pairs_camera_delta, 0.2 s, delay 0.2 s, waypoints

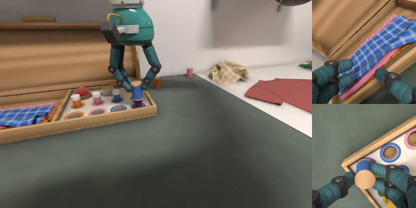R -45 -48 321, 3 82 57, -98 -9 19, 18, tips 0 -18 145, 12 17 146, -12 16 147. L -379 27 204, -27 -2 96, 77 60 23, 29, tips 0 24 145, 12 -23 147, -12 -23 147. Base. Head -24 30. Camera 210, 0 -87 -50

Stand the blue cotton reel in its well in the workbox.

R: position x=-29 y=+4 z=-1 rotation rx=-0.1 ry=-3.3 rz=-1.9 grip=-14 thumb thumb_x=+0 thumb_y=+4 thumb_z=-1 index index_x=+0 index_y=-1 index_z=-1 middle middle_x=+0 middle_y=-5 middle_z=-2 | L: position x=+0 y=+1 z=+0 rotation rx=+0.0 ry=+0.1 rz=+0.0 grip=+1 thumb thumb_x=+0 thumb_y=+0 thumb_z=+0 index index_x=+0 index_y=-1 index_z=+0 middle middle_x=+0 middle_y=+0 middle_z=+0 | base forward=+0 left=+0 turn_left=+0.0
